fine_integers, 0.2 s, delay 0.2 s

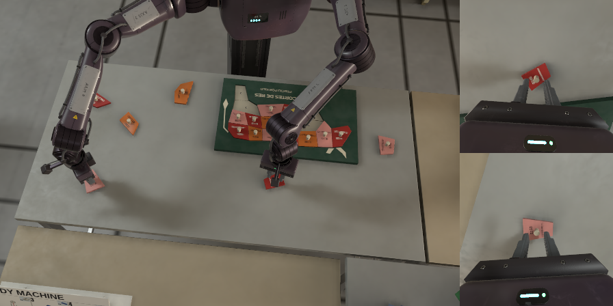R 442 -647 51, 0 1 -100, -93 -38 0, 30. L 539 -32 52, 0 0 -100, -48 -88 0, 30. Base. Camera 1060 -284 1345, -44 8 -90, 16 99 1
44156,-64710,5104,-26022,17476,106,3036,53894,-3214,5234,30410,-7829,45,3036,0,0,0

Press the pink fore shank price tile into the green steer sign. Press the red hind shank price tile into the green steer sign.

44260,-65041,4950,-26156,17410,15,3035,53887,-3200,5245,30415,-7826,45,3036,-5,5,-3
